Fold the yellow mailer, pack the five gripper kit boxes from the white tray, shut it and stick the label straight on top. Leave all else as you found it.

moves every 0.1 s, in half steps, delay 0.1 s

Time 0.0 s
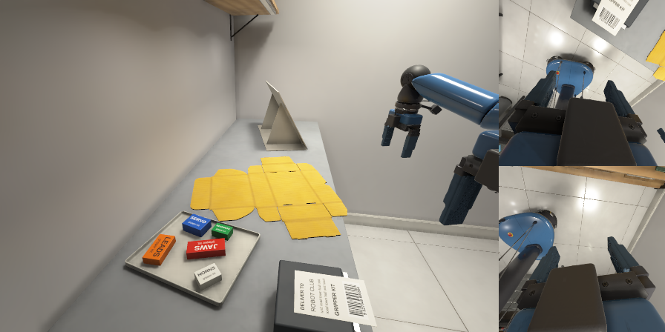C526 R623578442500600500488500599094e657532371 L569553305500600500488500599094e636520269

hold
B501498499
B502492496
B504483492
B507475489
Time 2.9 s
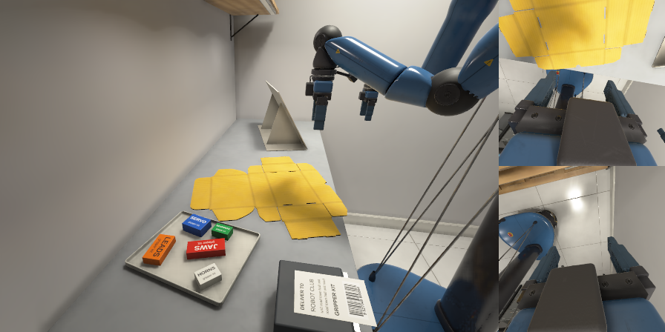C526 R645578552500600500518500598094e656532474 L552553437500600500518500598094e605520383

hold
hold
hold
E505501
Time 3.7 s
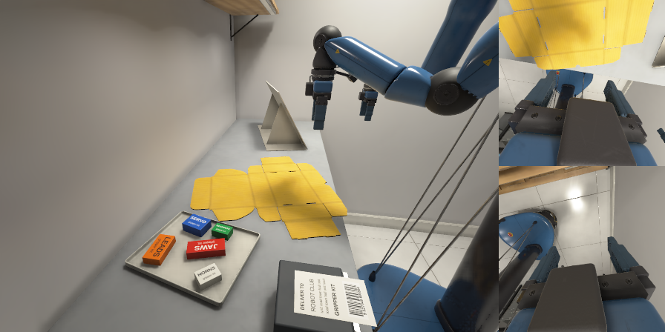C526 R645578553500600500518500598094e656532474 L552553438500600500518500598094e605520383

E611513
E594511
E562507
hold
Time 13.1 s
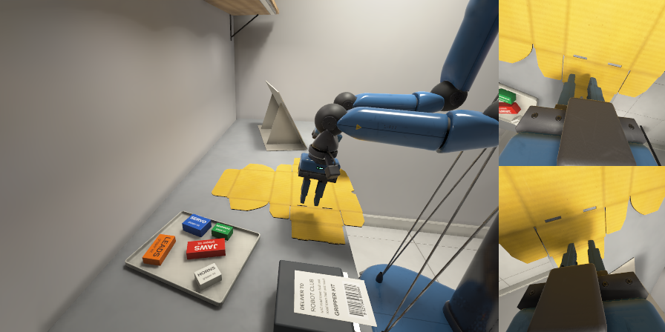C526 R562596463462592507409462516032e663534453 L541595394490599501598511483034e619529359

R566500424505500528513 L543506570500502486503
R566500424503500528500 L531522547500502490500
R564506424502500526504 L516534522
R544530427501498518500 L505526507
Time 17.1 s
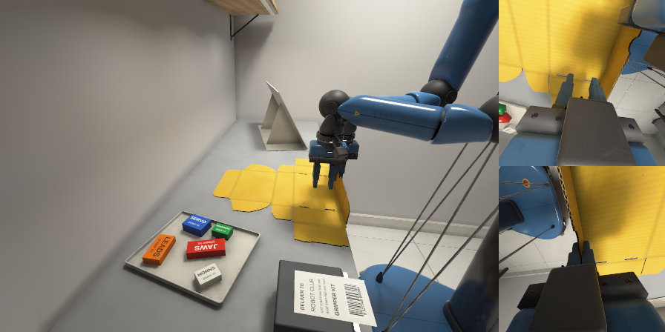C526 R574598428503600499402503518007e650532448 L554587400500600500598500482025e625530359

R526504473 L535470409500500500482
R518504485 L544476415504500501500
L556486425511500506500
L574504447521500515500
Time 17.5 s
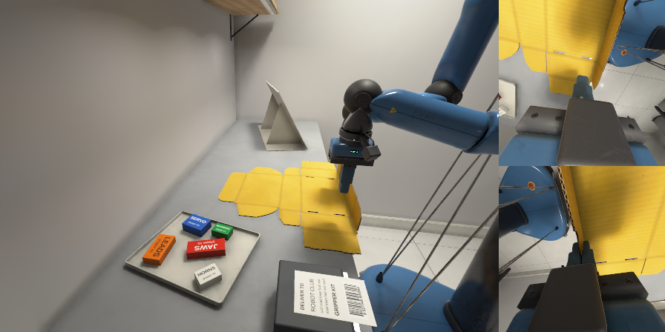C526 R578598424504600499402504518007e652533448 L561581383499600503598501483000e635533351

L582524469530500519500
L561554487525500516500
L528576497514500510500
L490570500507500505500
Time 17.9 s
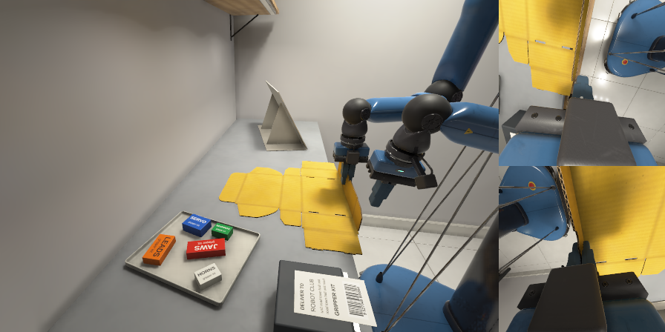C526 R578598423504600499402504518007e651533448 L576586375488597521597516484000e660533343

L460550503
L443526512
L439506521
L448498540
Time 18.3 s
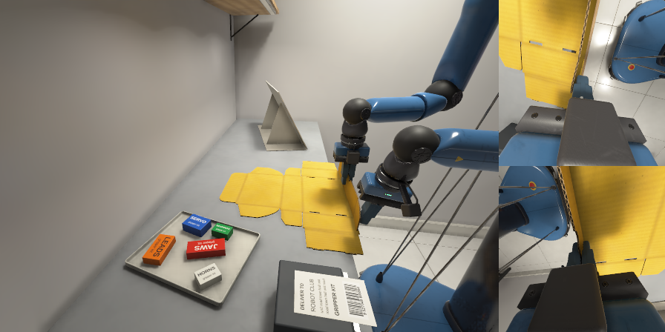C526 R578598423504600499402504518007e651533448 L568598377486596524597518484000e652534345

L461498557
L483498566
L504498568
L518498556
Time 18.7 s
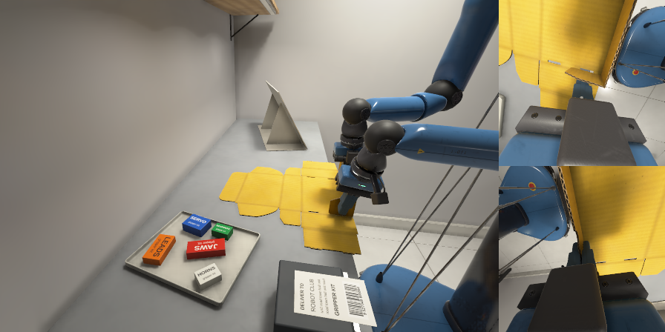C526 R578598423504600499402504518007e651533448 L561598387486596523597518485000e644534347

L525500538
L520500519
L507500507
hold
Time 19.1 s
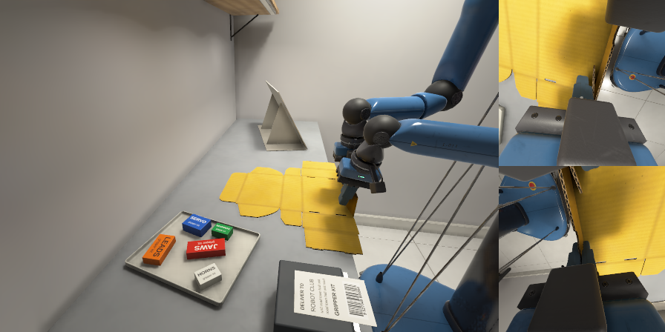C526 R578598424504600499402504518007e652533448 L565598396486596523597518485000e645534347

hold
L487484504
L469466509
L448448507502500498500
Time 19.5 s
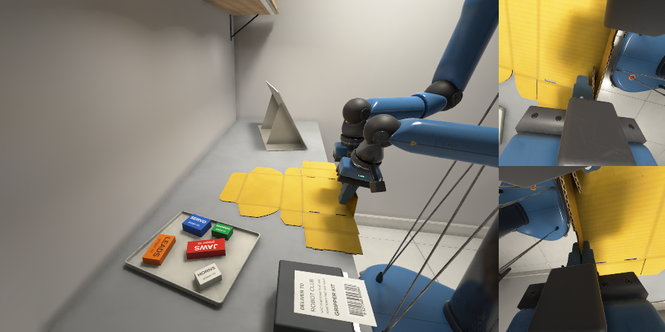C526 R578598424504600499402504518007e652533448 L564597397486596524597518485000e644534348

L434440495505502493500
L430446470510502488500
L432460445515504483500
R500496502496500499500 L431468433519504480500
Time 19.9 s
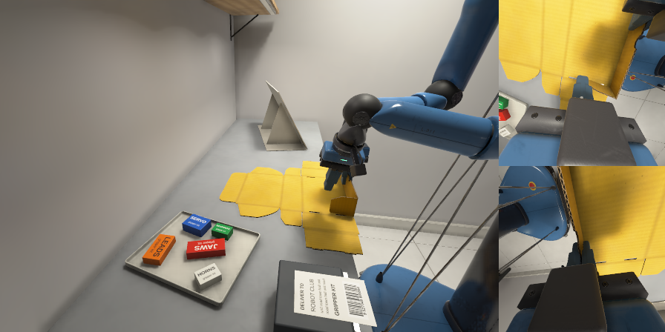C526 R578598424504600499402504518007e652533448 L551585395491596528598514484000e632533352

R501488506490500500500 L431474431519504480500
R500476510484500503500 L431496433515504483500
R498468513482500503500 L435524440510502486500
R498472511484500501500 L445554455505500493500
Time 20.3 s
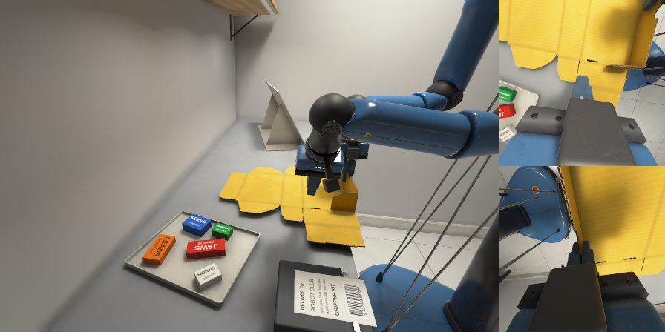C526 R578595425503600493402504517007e654533449 L536580380505591541598502482000e612527349

R499482506488500500500 L458576471
R498490502 L478572488
R500496500 L494554503
L503532520
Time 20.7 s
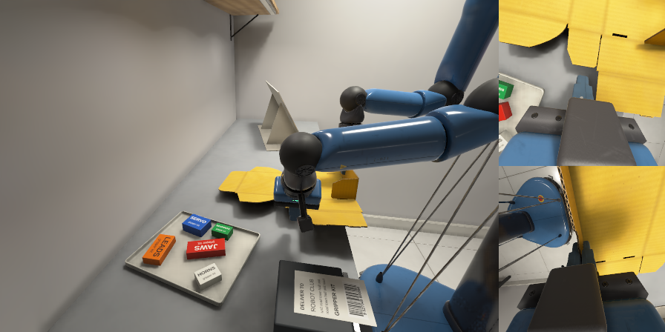C526 R578591426502599484402505517007e655533450 L526594373509590544598499482000e598520347

R502502500 L508512533500500502500
R501516496506500499500 L509494541508500499500
R501530492515500495500 L508486543516500497500
R498536490517500495500 L509492549520500497500
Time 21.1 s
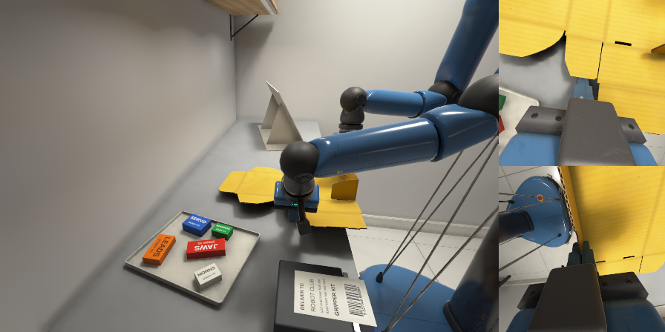C526 R578592426502599487402504517007e655533450 L527598379509589545598499482000e598520349

R496532490516498497500 L510502555520500497500
R497518494508498499500 L510502557512500498500
L510502555
R502504502 L509510551
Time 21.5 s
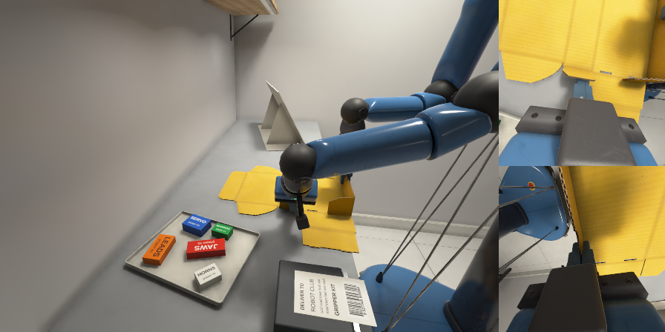C526 R577598425504600499402504519007e651533448 L529597391511582556598499482000e597519351

L510520545494500501500
R502504502500498498500 L505520528482500503500
L500512512472500505500
L501506506467500506500
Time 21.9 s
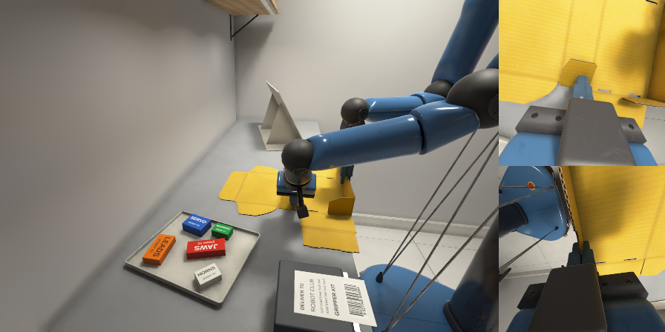C526 R577598425504600499402504518007e651533448 L531600400510586551598499482000e598519356

L501508504465500506500
L501508504465500506500
L501508504467500506500
L501510504472500505500
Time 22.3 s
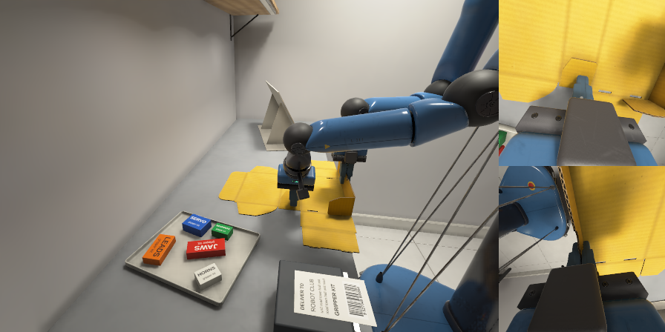C526 R577598425504600499402504518007e651533448 L531602401506596527598499482000e600519362

L501508504478498504500
L499490504484486501500
L497468507491470497500
L498446511493454495500
